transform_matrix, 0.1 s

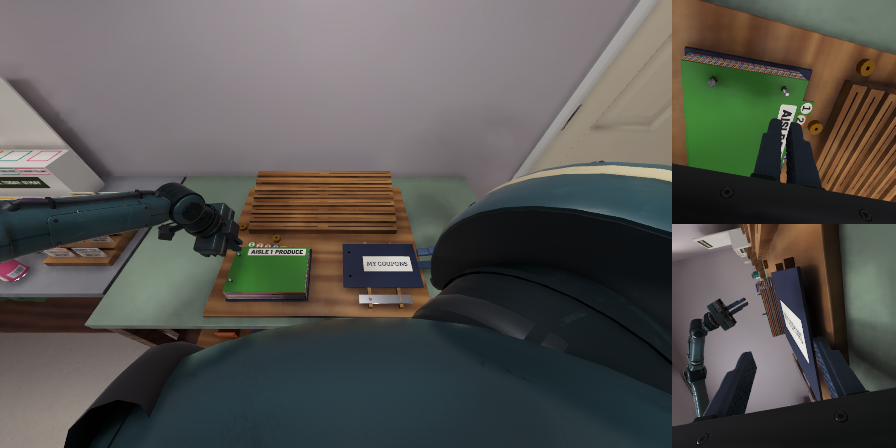R 243 -446 53, 57 80 -17, -9 -14 -99, 58. L 526 -38 129, 17 -23 -96, 79 -56 27, 7. Base. Head -35 49. Camera 93 -45 609, 54 -38 -75, -58 -81 0
right matrix: 0.814 -0.092 0.573 0.243 -0.581 -0.137 0.802 -0.446 0.005 -0.986 -0.165 0.053; gripper: 0.058
left matrix: 0.594 0.787 0.166 0.526 0.800 -0.555 -0.229 -0.038 -0.088 0.268 -0.959 0.129; gripper: 0.007
base: 0.000 0.000 0.000
head: -0.619 0.852

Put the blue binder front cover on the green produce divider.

right matrix: 0.814 -0.092 0.574 0.246 -0.581 -0.137 0.802 -0.442 0.005 -0.986 -0.165 0.053
left gripper: 0.009
